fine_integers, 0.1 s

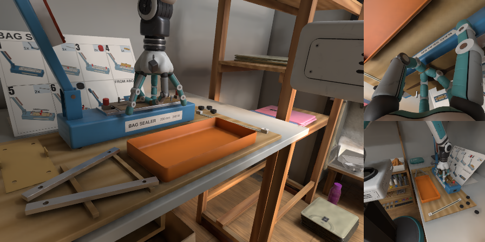R 565 158 90, 0 0 -100, 100 4 0, 2, tips 0 -8 132, 94 -31 143, 5 7 133, -6 7 133, -91 -30 144. Base. Camera 34 494 264, 72 -61 -33, -63 -78 6
56497,15793,9027,-21731,-22655,-21,156,0,-767,13189,9433,-3052,14289,549,739,13286,-594,737,13324,-9091,-2967,14424,0,0,0

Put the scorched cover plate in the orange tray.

56484,15727,8956,-21721,-22640,7,0,0,433,12169,8989,-2918,14460,-152,-359,12384,207,-364,12224,-8931,-2940,14481,-4,14,-1
